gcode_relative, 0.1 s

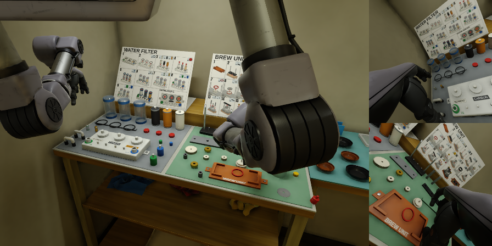R 221 -386 97, -4 -17 -98, 94 -35 2, 32, tips 16 14 110, 24 78 111, 5 44 75, -11 40 66, -27 38 60. L 436 224 236, 0 0 -100, -100 0 0, 96, tips 15 12 123, 26 -105 124, 5 -106 125, -16 -106 122, -40 -102 103. Base. Camera -420 -150 569, 88 -3 -47, -3 -100 1

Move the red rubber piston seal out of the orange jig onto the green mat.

T1 G91 G1 X2.3 Y0.0 Z-4.5 A0.0 B0.0 C2.0 S31.4
